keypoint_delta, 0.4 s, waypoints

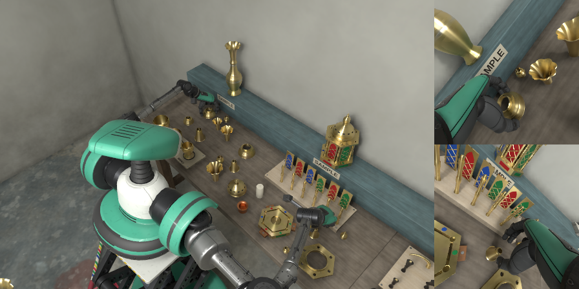R 295 1139 643, 0 100 0, 75 0 66, 38, tips 15 20 124, 24 73 125, 6 74 125, -10 40 66, -21 39 60. L -116 1173 1341, 1 100 0, -95 1 -30, 60, tips 15 -7 124, 24 -82 125, 7 -82 125, -10 -41 57, -21 -41 52. Base. Camera 1208, -5 73 69, 100 7 0

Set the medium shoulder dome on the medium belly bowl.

R500500500497500497503500503t500500500i500500500m500499500r500500500l500500500 L500488500515500505486500496t501484500i499507499m500507499r499499499l500500500 B500500500
